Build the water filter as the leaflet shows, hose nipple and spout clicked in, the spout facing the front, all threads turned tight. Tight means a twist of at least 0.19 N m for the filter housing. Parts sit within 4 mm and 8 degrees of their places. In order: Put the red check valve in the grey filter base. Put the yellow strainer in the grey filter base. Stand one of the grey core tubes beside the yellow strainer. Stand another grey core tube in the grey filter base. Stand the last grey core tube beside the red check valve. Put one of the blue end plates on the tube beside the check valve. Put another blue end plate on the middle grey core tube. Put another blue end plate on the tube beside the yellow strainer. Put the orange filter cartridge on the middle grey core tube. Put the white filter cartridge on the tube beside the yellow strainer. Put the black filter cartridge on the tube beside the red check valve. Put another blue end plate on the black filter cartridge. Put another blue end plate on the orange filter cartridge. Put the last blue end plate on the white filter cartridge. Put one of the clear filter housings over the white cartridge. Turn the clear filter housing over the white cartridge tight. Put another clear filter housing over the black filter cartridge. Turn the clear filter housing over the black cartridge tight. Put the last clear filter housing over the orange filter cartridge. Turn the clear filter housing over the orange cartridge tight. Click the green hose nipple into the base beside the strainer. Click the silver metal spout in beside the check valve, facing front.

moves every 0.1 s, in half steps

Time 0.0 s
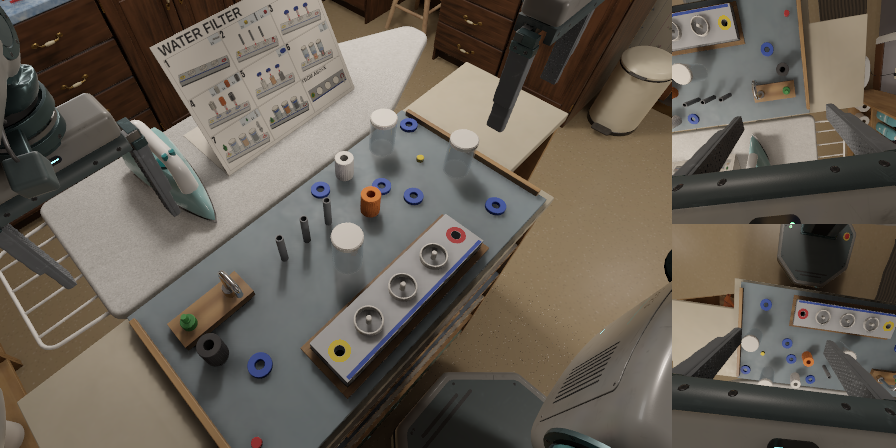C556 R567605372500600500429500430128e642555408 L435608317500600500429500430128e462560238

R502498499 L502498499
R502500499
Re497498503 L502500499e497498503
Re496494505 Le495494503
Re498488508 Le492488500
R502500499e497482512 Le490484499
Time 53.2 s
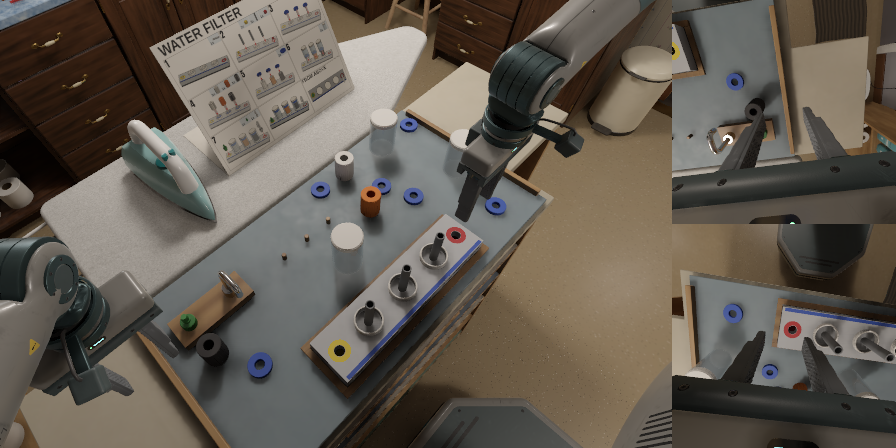C556 R559655362500600500429500429058e631568409 L435645290500600500429500429058e448571205

R601574584
R594574578500502500500
R583574567e599550495
R565566551
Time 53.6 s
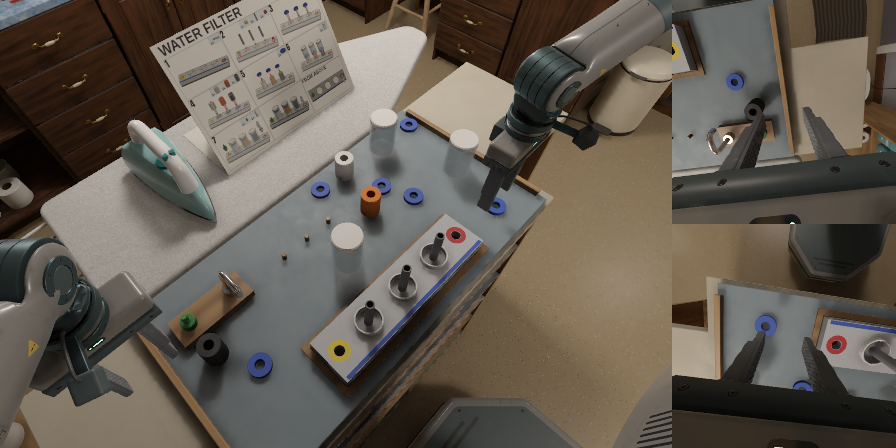C556 R575668377499600499429499430058e651578410 L435645290500600500429500429058e448571205

R545554533
R526538520
hold
hold
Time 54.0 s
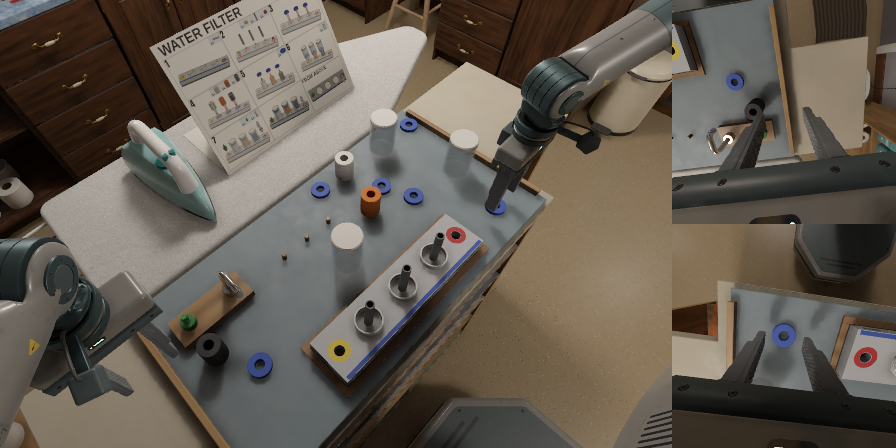C556 R581675382500600499429499430058e658582409 L435645290500600500429500429058e448570206

hold
R502500499
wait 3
R501498498
R499498498
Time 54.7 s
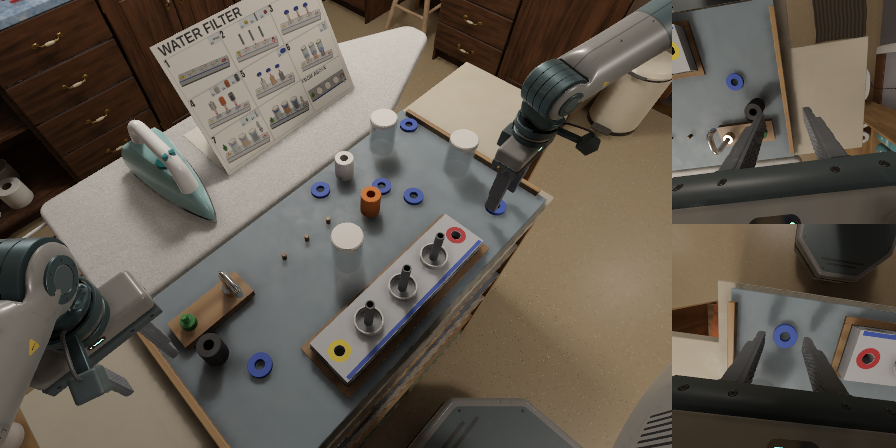C556 R581676382500600500429500430058e658582409 L435645290500600500429500429058e448570206

hold
hold
hold
hold
R501516496
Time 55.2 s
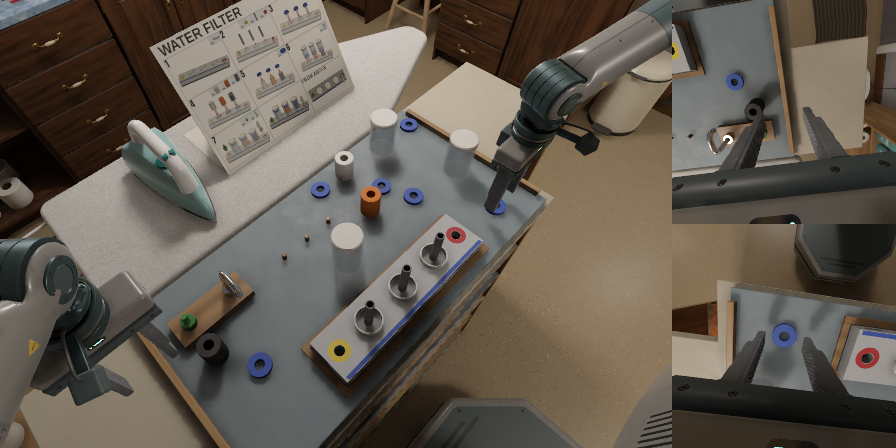C556 R581675382500600500429500430058e657582409 L435645290500600500429500429058e448570206

R501532496
R501538496
R501534498
R502522501
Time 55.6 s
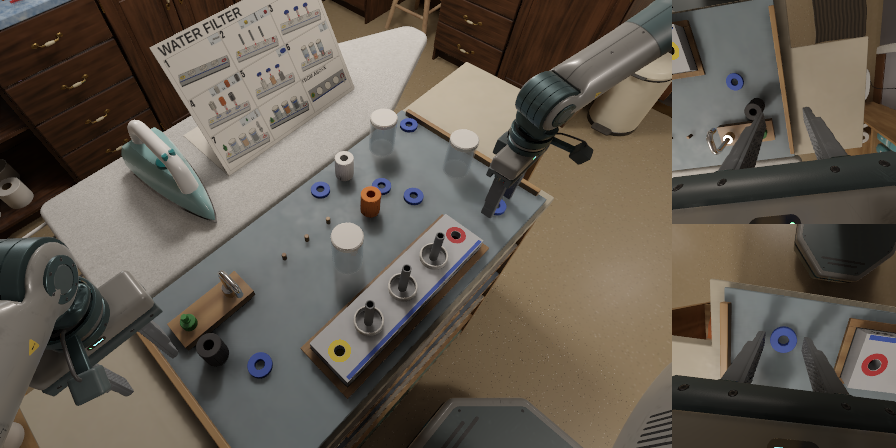C556 R580681382500600500429500430058e656585410 L435645290500600500429500429058e448570206

R502514499
hold
hold
hold
R501498498500500500476
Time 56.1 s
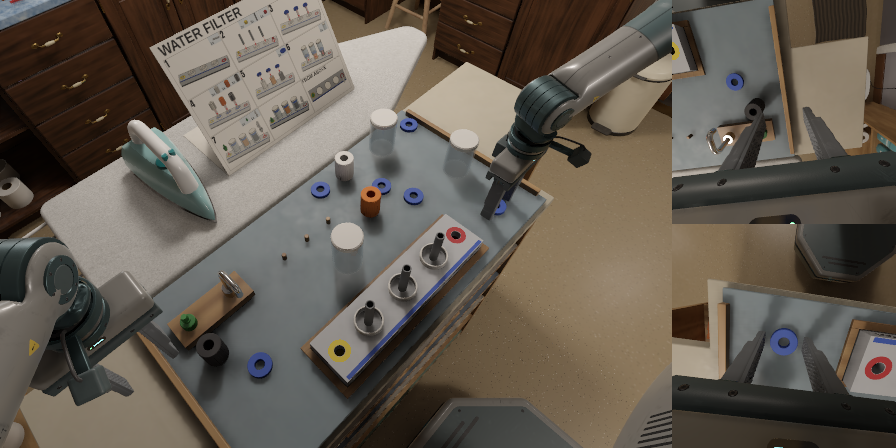C556 R581682382500600500429500430058e656586410 L435645290500600500429500429058e448570206

hold
hold
hold
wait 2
R499482496
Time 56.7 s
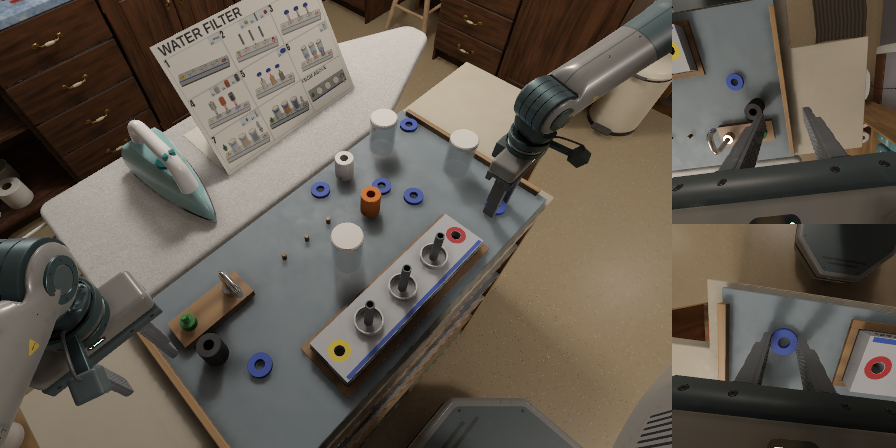C556 R580682382500600500429500430039e656586410 L435645290500600500429500429058e448570206

R493464490
R475442476
R459430461e443456505
R442422446
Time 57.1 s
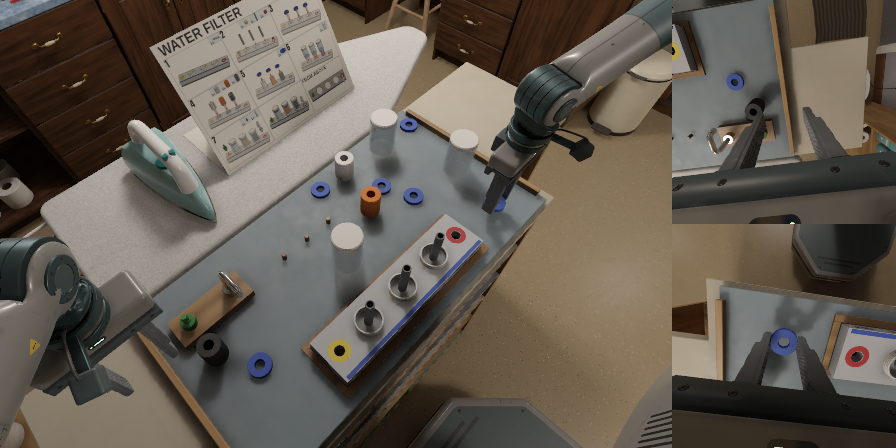C556 R576674378499600500429500430039e653583410 L435645290500600500429500429058e448570206

R430418437
R426418431
R421420426
R419424425e385446488
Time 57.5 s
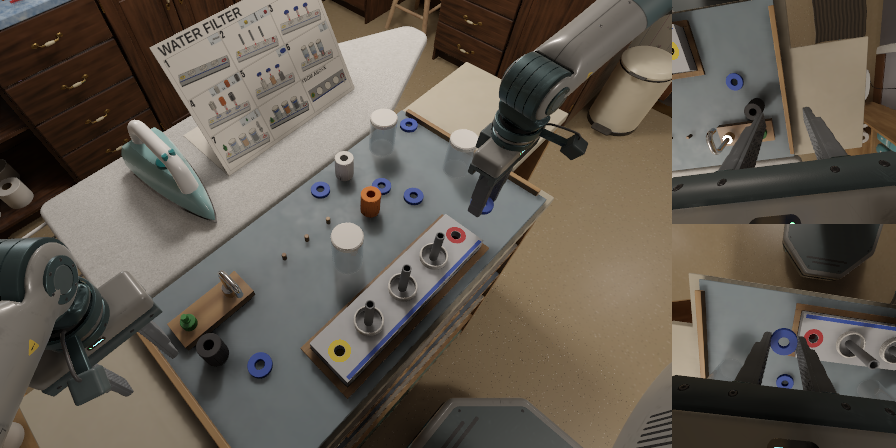C556 R564661367500600500429500430039e637574410 L435645290500600500429500429058e448570206

R416430422e377444480
R413436419e378448476
R413446417e376456469
R420464423e386470470
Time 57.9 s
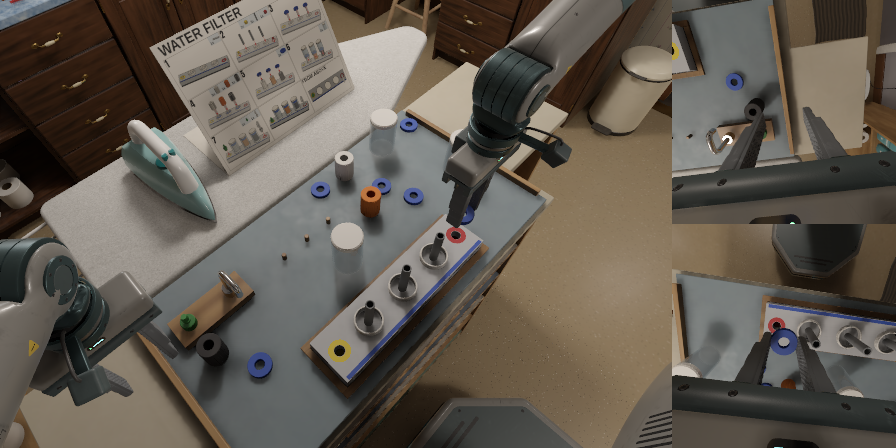C556 R552653356500600500429500430039e618565407 L435645290500600500429500429058e448571206

R430486432
R451506453
R473518472
R489518487
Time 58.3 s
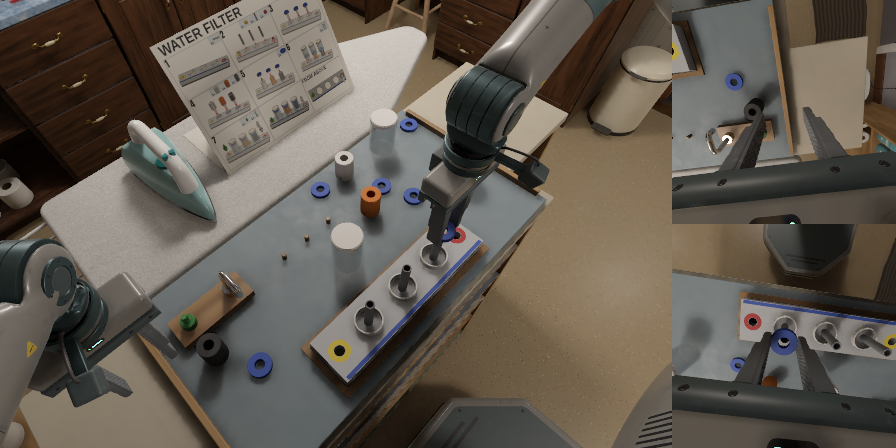C556 R543652347500600500429500430039e605564403 L435645289500600500429500429058e448571205

hold
hold
hold
hold
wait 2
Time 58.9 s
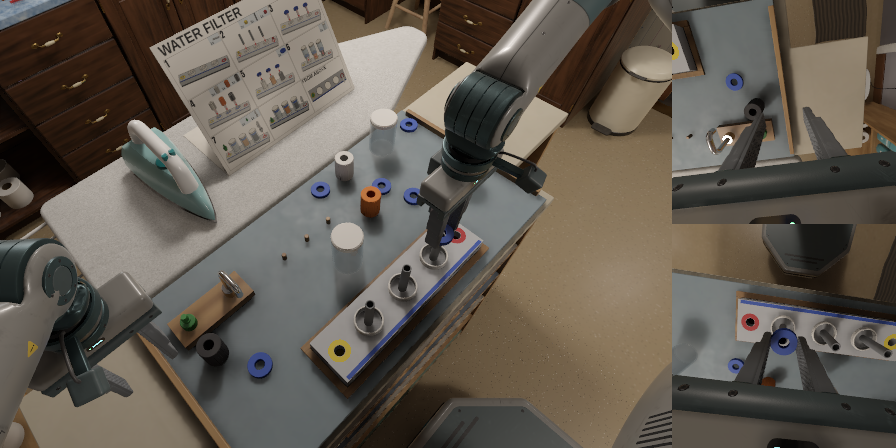C556 R542653347500600500429500430039e603565403 L435645289500600500429500429058e448571205

R506498502
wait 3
R502500501
hold
hold
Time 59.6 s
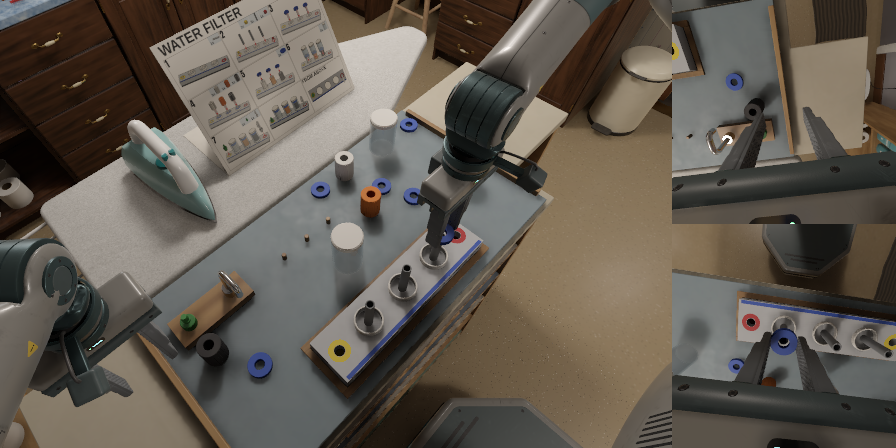C556 R543653347500600500429500430039e604565403 L435645289500600500429500429058e448571205

hold
R504504501
R504508501
R504512501
R502516499
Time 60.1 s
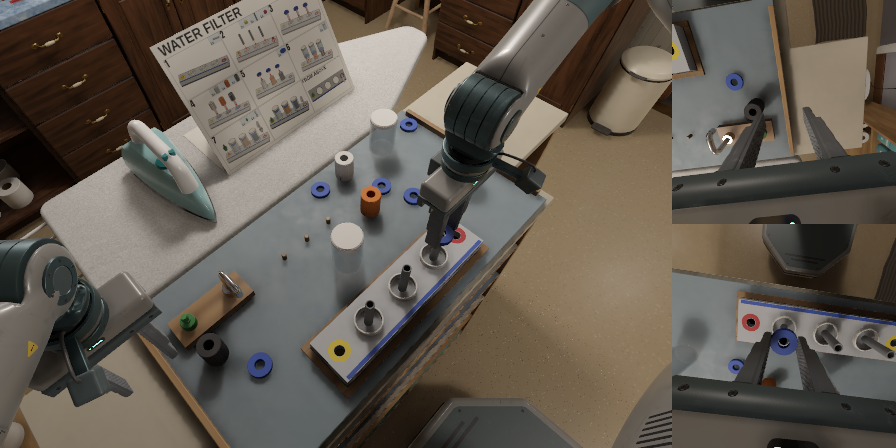C556 R543655347500600500429500430039e604566403 L435645289500600500429500429058e448571205

R502522499
R502536499
R502548499
R502558499e485536502
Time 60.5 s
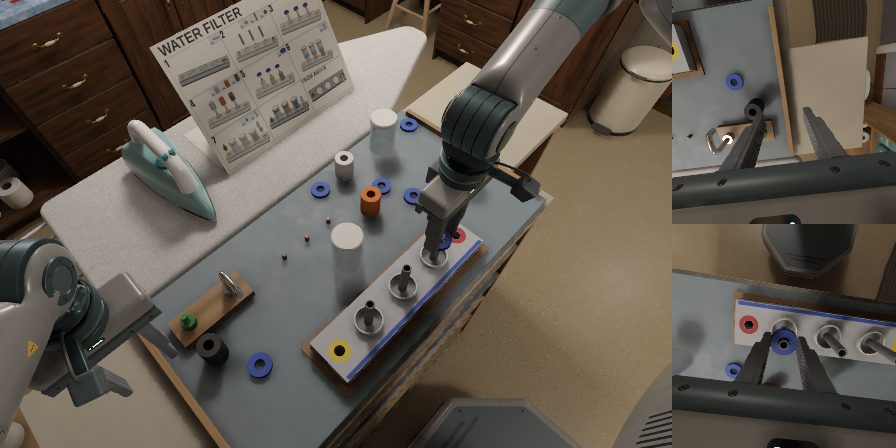C556 R543660347500600500429500430039e603569403 L435645289500600500429500429058e448571205

R502562501
R504556501
R504544499
R504530499
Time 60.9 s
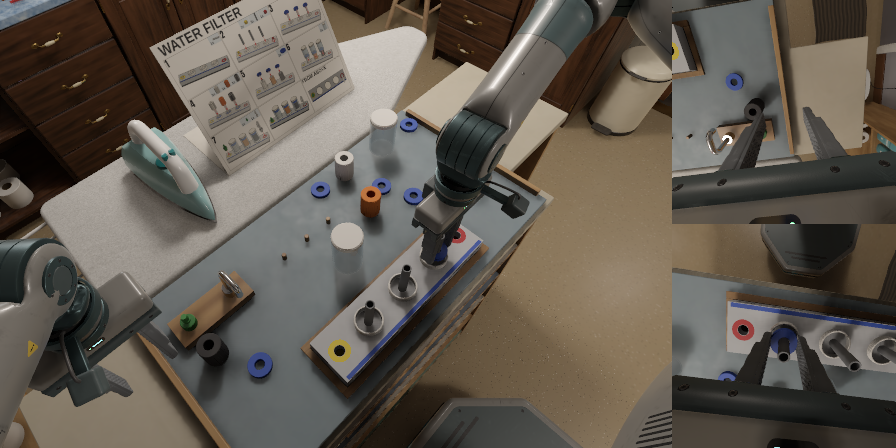C556 R543669347500600500429500430039e601575404 L435645289500600500429500429058e448571205

R502518501
R502510501
hold
hold
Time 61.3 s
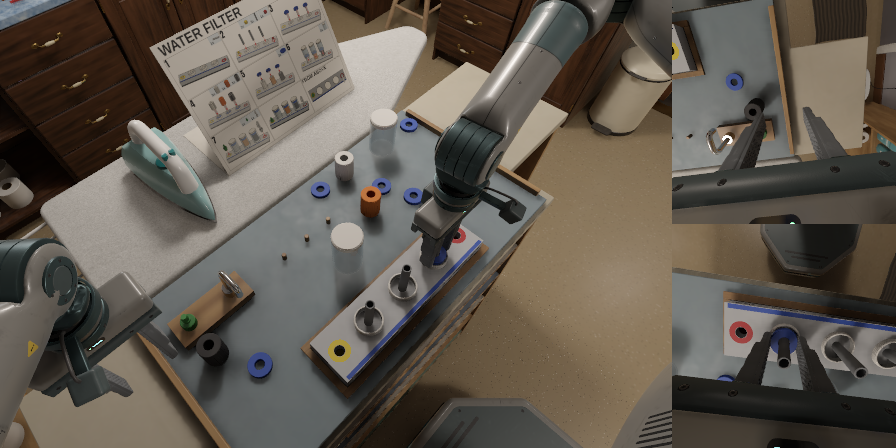C556 R543671347500600500429500430039e600577404 L435645289500600500429500429058e448571205

hold
R502498499500500500513
hold
hold
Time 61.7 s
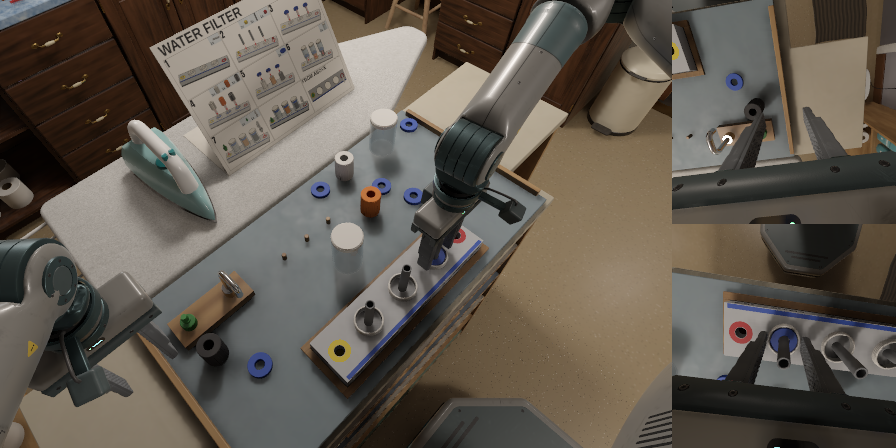C556 R543672347500600500429500430052e600577404 L435645289500600500429500429058e448571205

hold
R502496501
R500480508500504500500
R495464519500510500500
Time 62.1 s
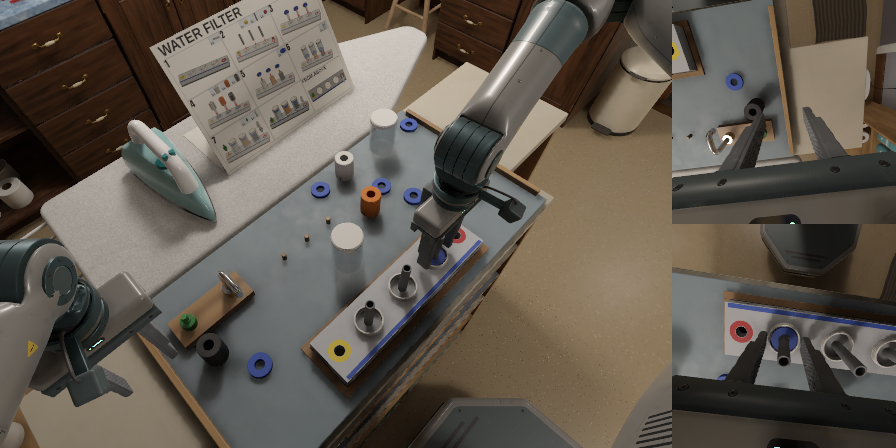C556 R542671347500600500429500430052e600576404 L435645289500600500429500429058e448571205

R485452548500516500500
R473448575500520500506
R461450603500520500500e532474505
R454454620500522500500
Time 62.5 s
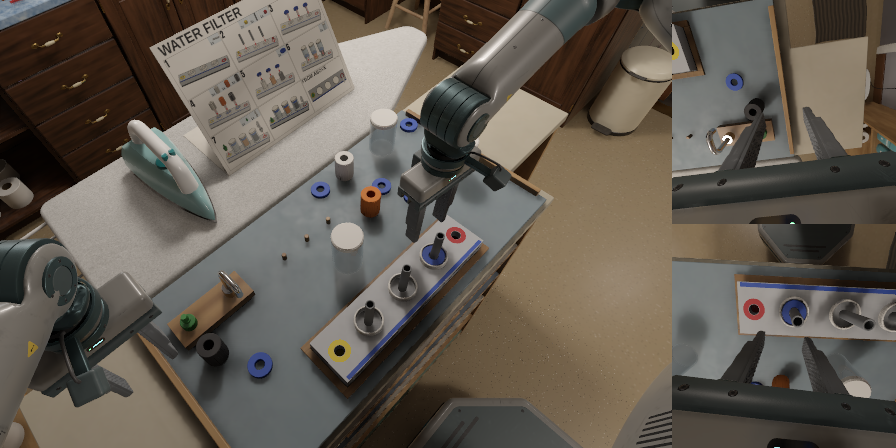C556 R538663357500600500422500437058e605572405 L435645289500600500429500429058e448571205

R449462629502522501500
R448468635502522501500
R447474637501522502500
R448486635502522501500e490512499
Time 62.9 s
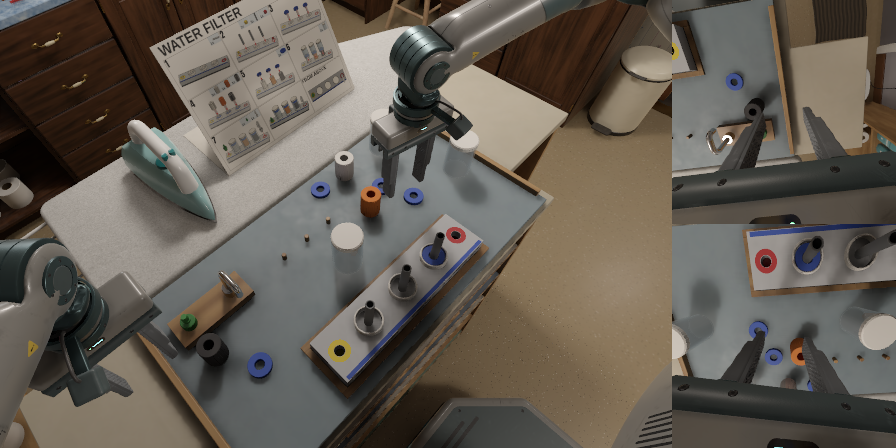C556 R528658380500600500415500448058e608571405 L435645289500600500429500429058e448571205

R453516622502522501500e478524498
R462548599502518501500e469538498
R477578566e471552500
R488590534e479554500
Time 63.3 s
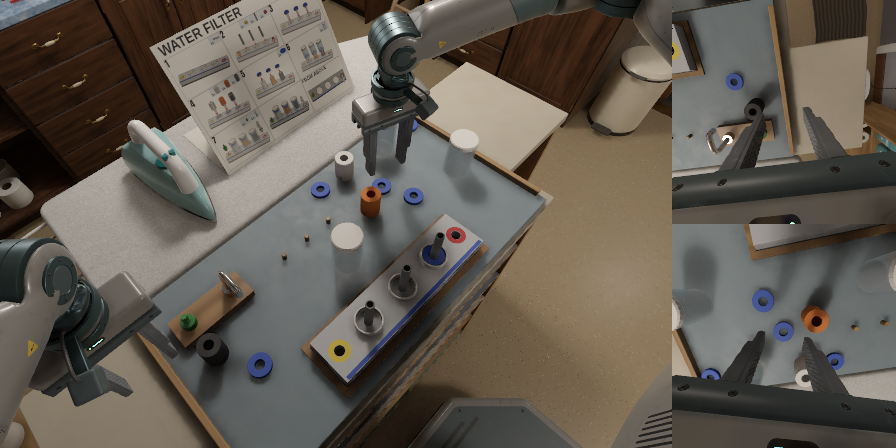C556 R522663394501600499410500456058e605576405 L435645290500600500429500429058e448571205

R496582513
R501562502
R502536501
R502518499
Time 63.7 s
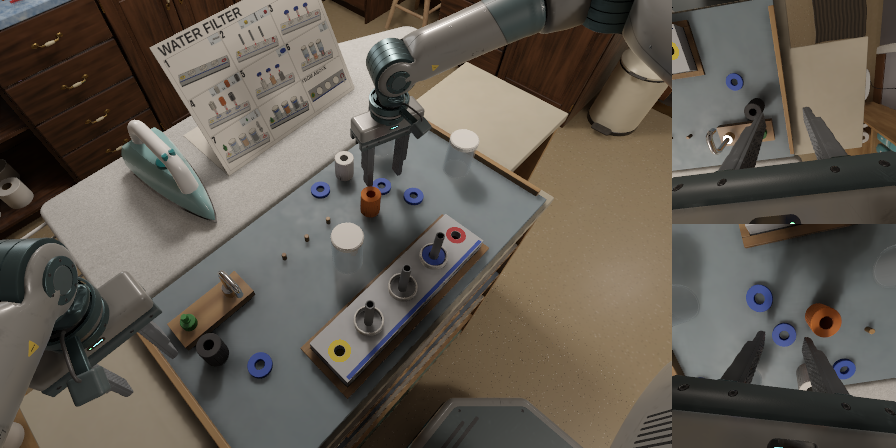C556 R521675396500600500410500456058e603582405 L435645289500600500429500429058e448571205

hold
hold
hold
hold
R502514499
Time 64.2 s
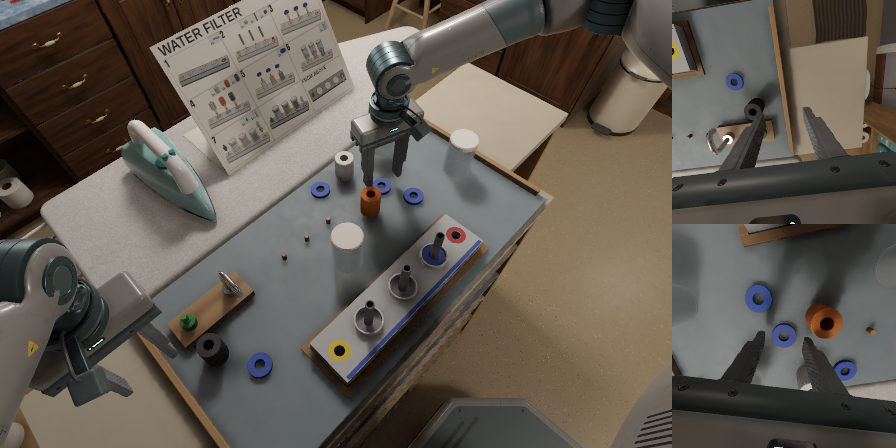C556 R521675396500600500410500456058e603583405 L435645290500600500429500429058e448571205

R502530499
R504538501
R504534501
R504522501
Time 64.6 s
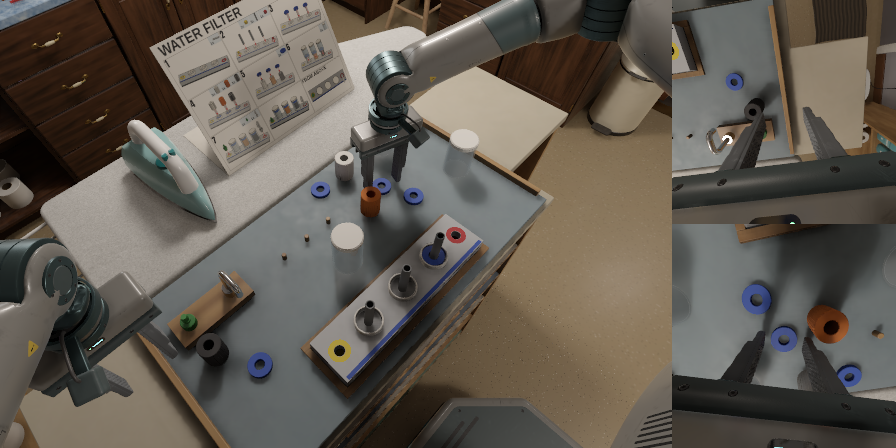C556 R521680396500600500410500456058e602585405 L435645290500600500429500429058e448571205

R502514499
hold
hold
hold
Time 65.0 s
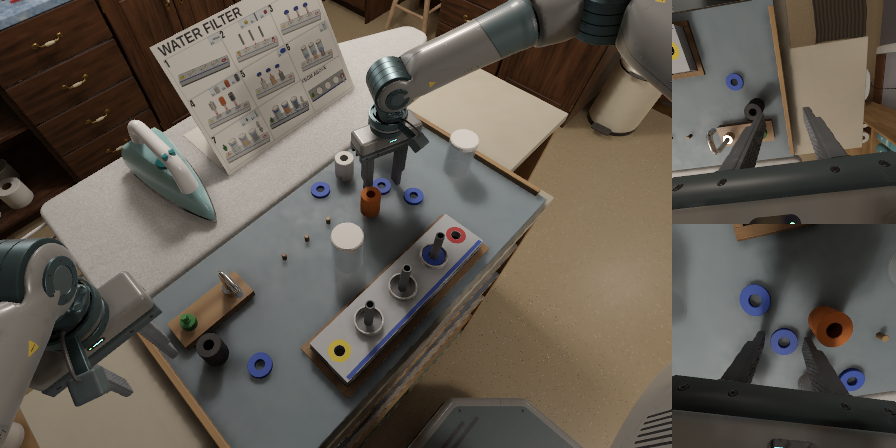C556 R522682396500600500410500456058e602587405 L435645289500600500429500429058e448571205

R502498501500502500475
hold
hold
hold
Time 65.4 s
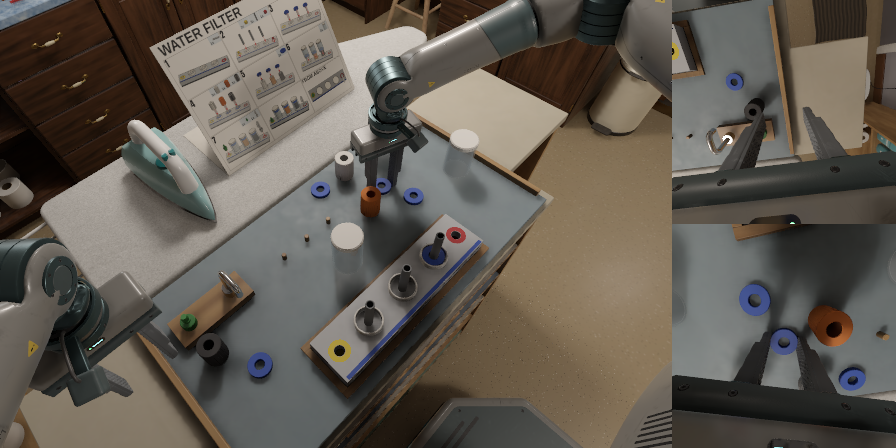C556 R521682396500600500410500457040e602587405 L435645290500600500429500429058e448571205

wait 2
R502478499500500500504
R502454499
R502418499
R504396495
